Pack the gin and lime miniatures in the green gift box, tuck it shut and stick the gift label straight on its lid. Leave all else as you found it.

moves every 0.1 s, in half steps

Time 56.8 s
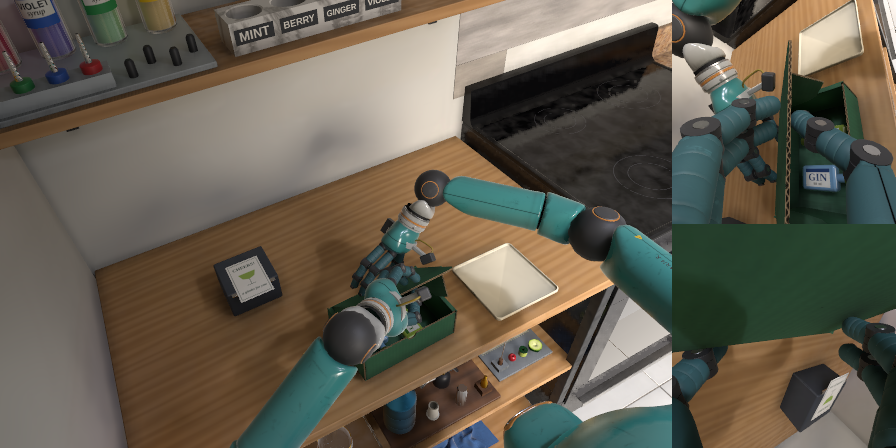C543 R507705425447578467450440437090t500445646i512553647m488553647e603660408 L522672395544548576535569436007t500513645i512490647m488488646e452680302

L514516525t500496500i500505500m500504500
Ri500499500 L509510514t500501500i500506500m500504500
L503502504502500501500m500504500
L501502498511500506500i500501499m500504500
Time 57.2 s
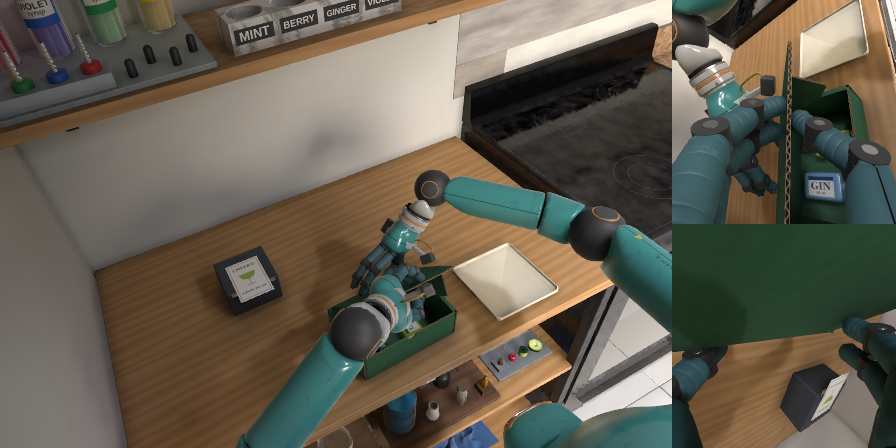C543 R507705425447578467450440437090t500445646i512553647m488553647e603660409 L523674398544548576534569437003t500513645i512494647m488492646e454681305

L502506496520500513500m500504500
L503512495531500518500t500492497i500507497m500504498
L504514493541500521500t500484493i500514494m500509495
L504520493546500524500t500480490i500518492m500513493
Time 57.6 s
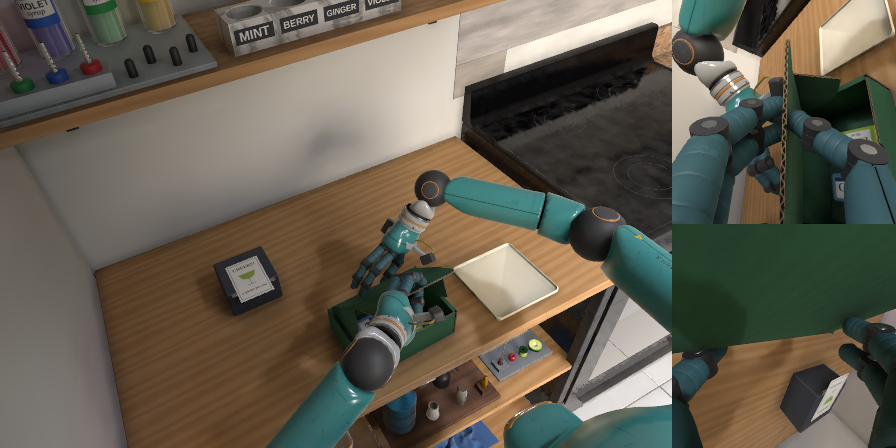C543 R507705425447578467450440437090t500445646i512553647m488553647e603660408 L524676397538532587523588458000t500510644i512494647m488496645e455688299

L503522495548498525500i500519491m500511494
L500528496548498525500
L499532497547498527500i500521490
Rt500501500 L498536499547498527500i500522489
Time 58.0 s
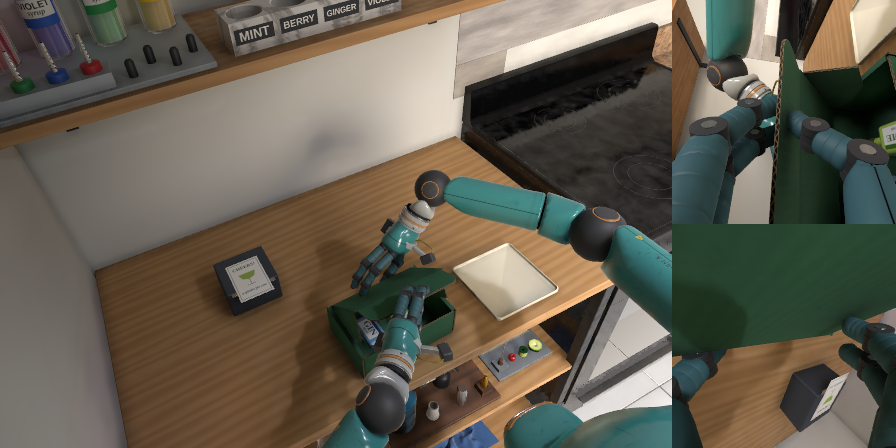C543 R507705425447578467451440437090t500445646i512553647m488553647e603660408 L525680395534505594505600493000t500509644i512492648m488497645e461704288

L496542503547498527500t500484492
L494546508547498527500
L492548512547496527500
Ri500501500 L489546517544496527500
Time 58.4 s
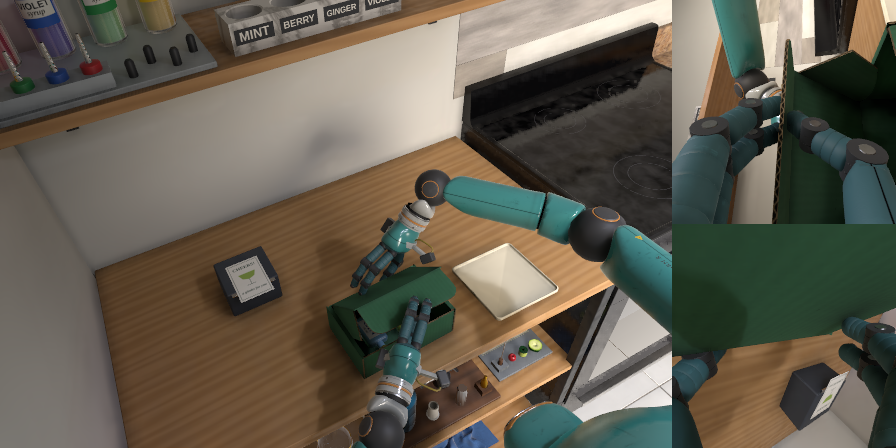C543 R507705426446578467451440437091t500445646i512553647m488553647e603660408 L525688395536478591486595529000t500509644i512494647m488495645e473718277

Rt500502500 L486544518539496525500
L488534514531498518500
L492524512521498511500
L494514508511498506500i500518491m500513494
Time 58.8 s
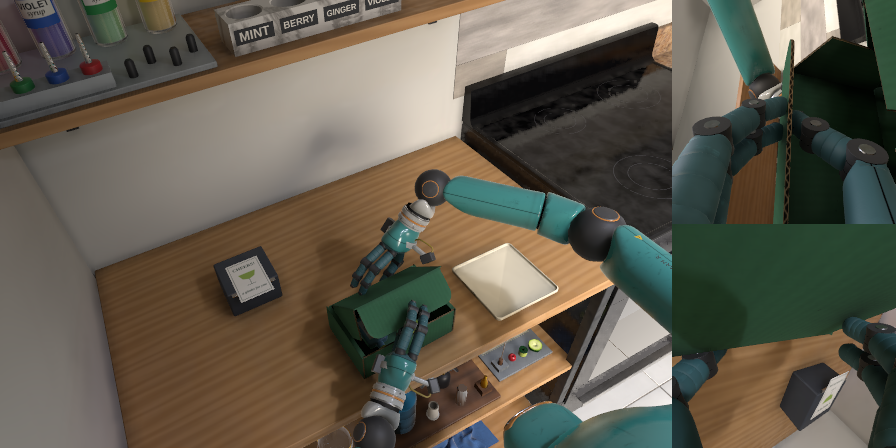C543 R507705426446578467451440437090t500445646i512553646m488553647e603660408 L524693396539464585475584547000t500510644i512496646m488494645e484726276

Rt500502500 L495508504
hold
Ri500499500
L495504504495498497500t500487494i500513494m500510496
L495506504475498487500t500496498i500505498m500504499
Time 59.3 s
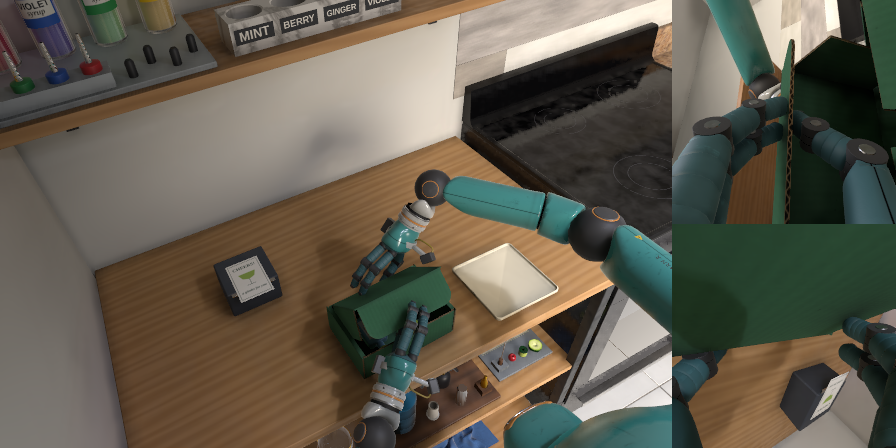C543 R507705426446578467451440437090t500446645i512553646m488553647e603660408 L524693396538465585476585546000t500510644i512496646m488493646e485726276

Rt500502500 L494510503456500477500t500501500i500499500m500499500
L494512503445500472500t500502500i500498500m500499500
L495516504441500470500t500503500i500496500m500499499
L495516504440500469500t500503500i500495500m500501499
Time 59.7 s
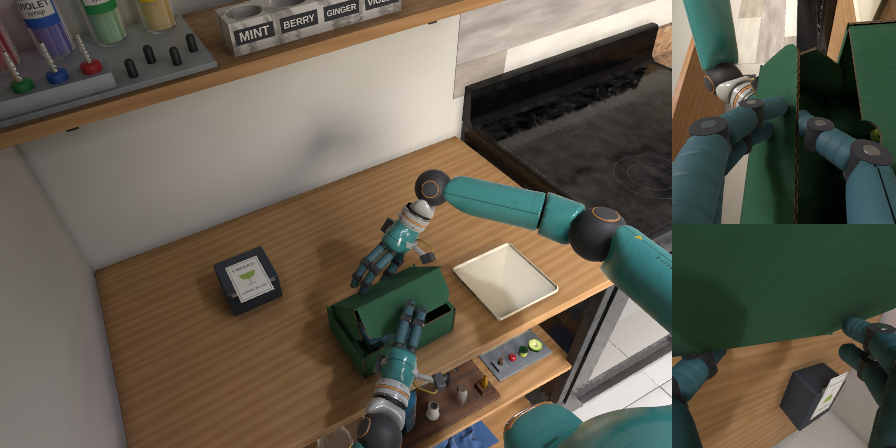C543 R507705426446578467451440437090t500445645i512553646m488553647e603660408 L524695396534492594495599510010t500514645i512494646m488482648e473718277

Rt500503500 L496516507440500469500t500512500i500483500m500494498
L495518509440500472500t500523499i500477500m500487497
L495518509444500473500t500525498i500478500m500486497
L495512504457500478500t500511500m500489498
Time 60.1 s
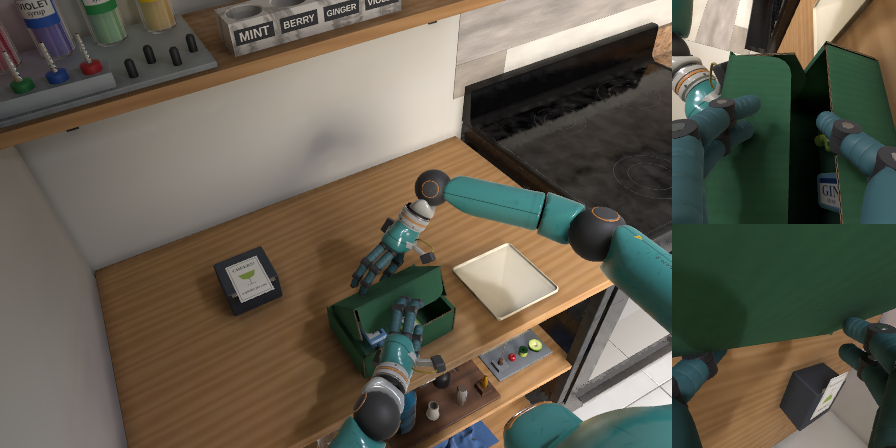C543 R507705426446578467451440437090t500446645i512553646m488553647e603660408 L524698397535519592514596475047t500535645i512474647m488468646e462706285

Ri500499501 L494508503468498483500t500500501m500493499
L494504503478498491500t500495501m500497500e483468520
L493504505485500494500
Lm500501501
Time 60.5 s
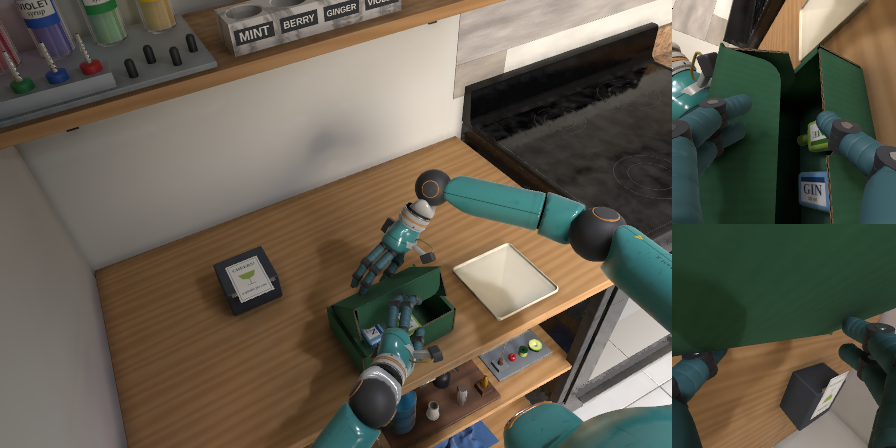C543 R507705426446578467451440437090t500446645i512553647m488553647e603660408 L524698397538530587521589460053t500535646i512467646m488462645e458700289

L495504504495498497500m500502502
Lm500503502
Ri500499500 Lm500503502
R500502496501498498500 L496504503500500500500m500503501
